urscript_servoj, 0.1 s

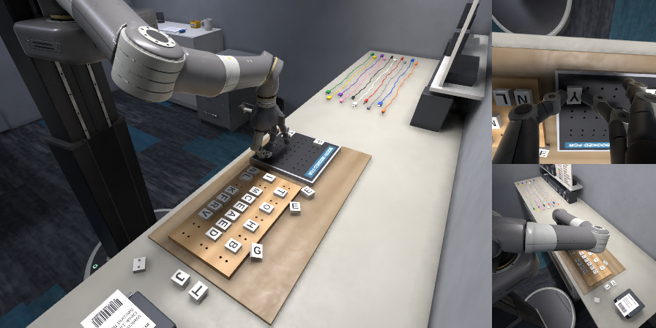R joints 29 108 67 108 90 -87 -149, 460 240 835, 1 3 -100, 16 99 4, 23, tips 0 -24 175, 30 95 177, 0 23 178, -30 95 176. Torso joints 978. Camera 755 -492 1373, -36 71 -60, 90 44 -2
servoj([0.5024, 1.8934, 1.1734, 1.8819, 1.5631, -1.5231, -2.6014])
rq_move(217)
set_thumb([0.000, -0.024, 0.175])
set_index([0.030, 0.095, 0.177])
set_middle([0.000, 0.023, 0.178])
set_ring([-0.030, 0.095, 0.176])
set_torso([0.978])

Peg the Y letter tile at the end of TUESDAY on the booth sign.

servoj([0.4987, 1.8948, 1.1647, 1.8739, 1.5547, -1.5090, -2.6068])
rq_move(242)
set_thumb([0.000, -0.018, 0.174])
set_middle([0.000, 0.014, 0.175])
